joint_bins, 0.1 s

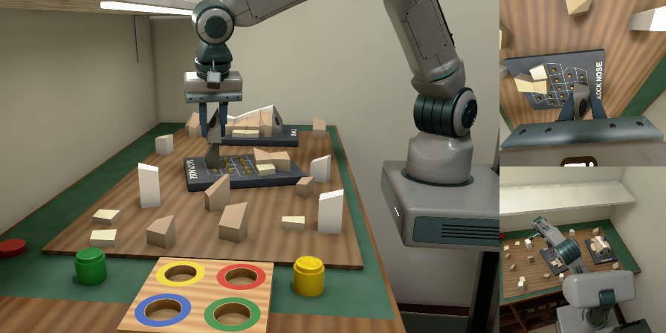R joints -47 32 -31 87 1 66 -88, 569 188 122, 8 -25 -97, 95 30 0, 26. Torso joints 390. Base. Camera 372 1103 334, 13 -95 -30, -99 -13 0

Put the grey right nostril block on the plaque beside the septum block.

129 130 129 132 128 122 129 38 128 128 128 128
